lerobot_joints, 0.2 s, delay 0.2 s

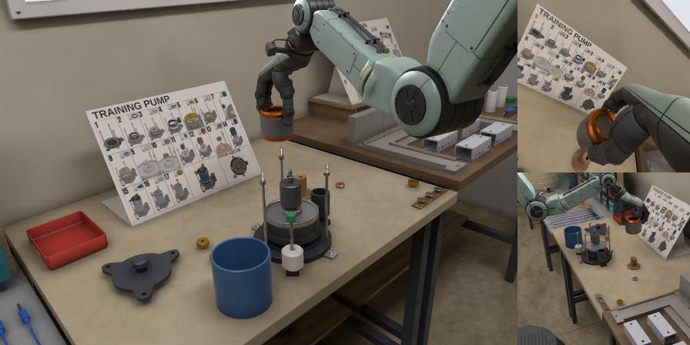R joints 8 22 93 3 -78 -4, 716 -54 231, 0 1 -100, 100 -6 0, 73, tips 20 11 149, 31 103 150, 8 103 150, -13 51 68. Torso joints 820. Base. Camera -97 508 516, 78 -48 -40, -54 -84 -6
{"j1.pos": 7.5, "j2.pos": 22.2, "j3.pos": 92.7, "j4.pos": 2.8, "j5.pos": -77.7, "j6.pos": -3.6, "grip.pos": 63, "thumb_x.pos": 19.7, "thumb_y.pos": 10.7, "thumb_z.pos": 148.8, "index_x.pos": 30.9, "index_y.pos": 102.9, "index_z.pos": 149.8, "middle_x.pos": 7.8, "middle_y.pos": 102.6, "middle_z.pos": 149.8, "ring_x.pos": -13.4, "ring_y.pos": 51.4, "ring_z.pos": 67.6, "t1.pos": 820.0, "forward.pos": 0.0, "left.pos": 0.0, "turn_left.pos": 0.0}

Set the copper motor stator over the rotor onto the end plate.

{"j1.pos": 5.7, "j2.pos": 15.4, "j3.pos": 112.0, "j4.pos": 6.5, "j5.pos": -91.6, "j6.pos": -7.7, "grip.pos": 50, "thumb_x.pos": 22.3, "thumb_y.pos": 50.3, "thumb_z.pos": 141.7, "index_x.pos": 28.9, "index_y.pos": 82.2, "index_z.pos": 147.9, "middle_x.pos": 7.7, "middle_y.pos": 83.1, "middle_z.pos": 145.9, "ring_x.pos": -13.4, "ring_y.pos": 50.6, "ring_z.pos": 68.0, "t1.pos": 820.4, "forward.pos": 0.0, "left.pos": 0.0, "turn_left.pos": 0.0}
